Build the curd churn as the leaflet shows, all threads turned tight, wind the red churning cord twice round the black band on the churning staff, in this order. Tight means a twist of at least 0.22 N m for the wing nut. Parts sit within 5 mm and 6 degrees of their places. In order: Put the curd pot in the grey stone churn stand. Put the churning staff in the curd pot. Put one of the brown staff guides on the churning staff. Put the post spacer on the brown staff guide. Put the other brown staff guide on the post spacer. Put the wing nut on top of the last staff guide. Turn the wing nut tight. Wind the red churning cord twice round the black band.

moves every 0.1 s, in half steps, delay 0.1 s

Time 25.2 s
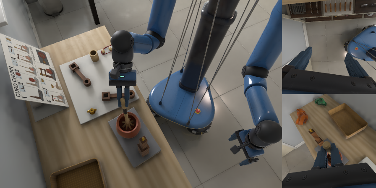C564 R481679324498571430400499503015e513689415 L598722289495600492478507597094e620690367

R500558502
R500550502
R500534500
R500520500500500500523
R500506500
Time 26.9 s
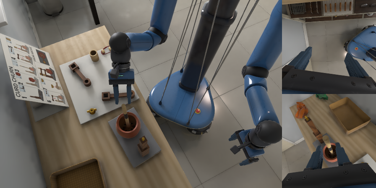C564 R478686332503573431400499495038e516692423 L598722289495600492478507597094e620690367

R436576498524432506500
R445586491519430508500
R457590492515424509500
R464590499513420511504
R473584507507416511500
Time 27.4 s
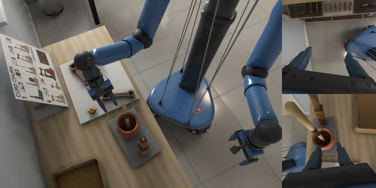C564 R463707332534584459423500436042e497683409 L598722289495600492478507597094e620690367

R483576514503414508500
R490568521502412504500
R495560528502412500504
R499550536500412498500
R500542542500414496500
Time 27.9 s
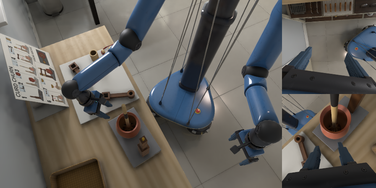C564 R458727337549587498496500400050e485669395 L598722289495600491478507597094e620690367

R502536546503414494500
R499530550503412494504
R495526554505412494500
R489526553507412495500
R479526550506412497500
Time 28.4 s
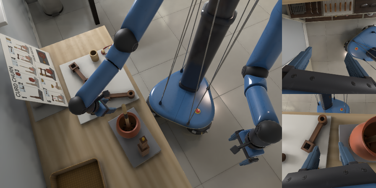C564 R458737350538584539572500430054e483658385 L598722289495600491478507597094e620690367

R471526548506416499504
R468526539504426500500
R467522531500440500500
R474516520500458500500
R483512510500474502500
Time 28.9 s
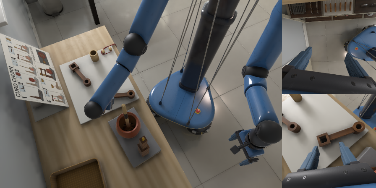C564 R450744361503582558600499496058e492668389 L598722289495600492478507597094e620690367

R492506503500488502500
hold
hold
R500500502500500500500
hold
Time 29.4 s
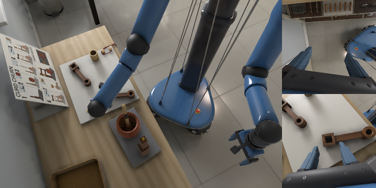C564 R448746362495582558600500508058e494671390 L598722289495600492478507597094e620690367

R500500502
R499506506
R499516514
R498532522500500498500
R498542524
